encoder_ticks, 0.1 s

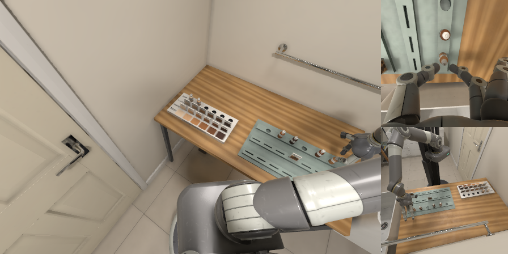R joints 90 58 30 79 -46 55 -27, 287 -632 107, 7 -6 -100, 77 -63 9, 21, tips 0 -23 175, 30 122 160, 0 21 178, -30 125 157. Torso joints 797. Base. Camera 10 151 893, 55 -5 -84, -9 -100 0
3074,2708,2393,2946,1520,2673,1738,21,0,-23,175,30,122,160,0,21,178,-30,125,157,797,0,0,2048

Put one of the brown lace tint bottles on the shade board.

3064,2730,2383,2933,1519,2668,1741,21,0,-23,175,30,125,156,0,21,178,-30,124,157,797,0,0,2048
